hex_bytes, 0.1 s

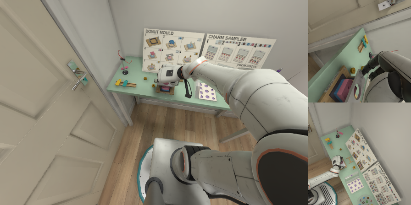R 82 512 504, 10 84 54, -98 0 19, 79, tips 22 -2 177, 22 133 178, 9 63 90, -14 60 80, -31 59 72. Base. Camera 584, 0 83 55, 100 0 0

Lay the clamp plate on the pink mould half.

8177FC81D800800800882800800800800800800800800800800800800800800800800800800
